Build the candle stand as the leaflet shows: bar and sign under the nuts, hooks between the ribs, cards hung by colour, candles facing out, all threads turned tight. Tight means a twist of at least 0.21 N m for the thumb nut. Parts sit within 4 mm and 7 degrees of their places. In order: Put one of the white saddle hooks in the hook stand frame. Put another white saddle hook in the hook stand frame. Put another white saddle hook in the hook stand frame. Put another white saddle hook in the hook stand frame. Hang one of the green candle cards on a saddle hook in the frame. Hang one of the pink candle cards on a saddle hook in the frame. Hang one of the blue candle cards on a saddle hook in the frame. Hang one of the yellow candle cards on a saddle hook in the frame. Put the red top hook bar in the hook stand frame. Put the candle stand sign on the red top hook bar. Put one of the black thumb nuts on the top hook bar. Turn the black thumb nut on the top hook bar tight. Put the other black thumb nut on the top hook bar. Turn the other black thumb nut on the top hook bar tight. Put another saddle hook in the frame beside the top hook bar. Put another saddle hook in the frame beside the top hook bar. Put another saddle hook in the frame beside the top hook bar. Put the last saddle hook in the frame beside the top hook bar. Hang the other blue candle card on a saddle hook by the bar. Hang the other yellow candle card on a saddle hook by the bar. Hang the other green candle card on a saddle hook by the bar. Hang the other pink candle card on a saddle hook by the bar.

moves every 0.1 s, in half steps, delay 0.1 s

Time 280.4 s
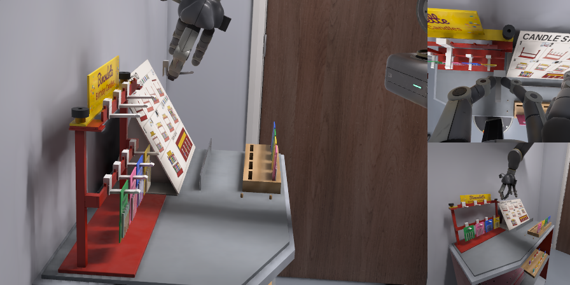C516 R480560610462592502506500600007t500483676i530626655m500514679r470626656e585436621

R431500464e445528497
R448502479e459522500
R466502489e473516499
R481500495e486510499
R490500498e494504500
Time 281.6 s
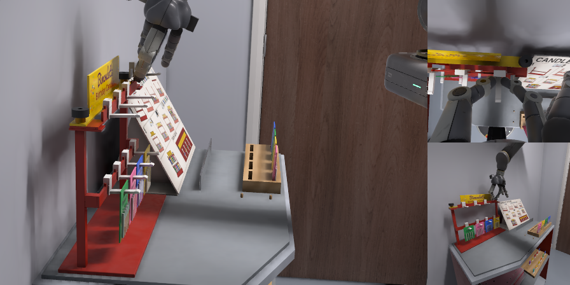C516 R464560602461592502506500600007t500483676i530626655m500514679r470626656e572443620

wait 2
R500508498504502501500
R503514497508502502500
R503518495
R500520498
R500524502
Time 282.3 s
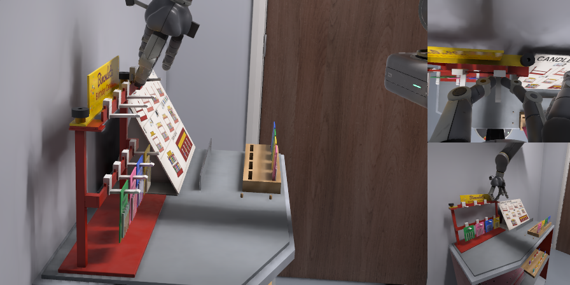C516 R465564601461592505507497600007t500483676i530626655m500514679r470626656e571443617

R500524502
R500516498
hold
hold
hold
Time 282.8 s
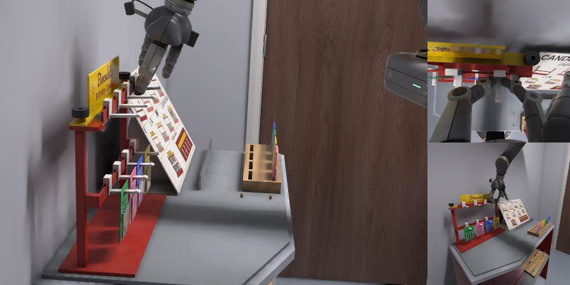C516 R465568602461592505507497600007t500483676i530626655m500514679r470626656e568444616

hold
Rt500501500m500499499
Rt500501500m500499500r500501499
Rt500499500m500501500r500501500
Rt500498500m500501500
Rt500496500m500502500
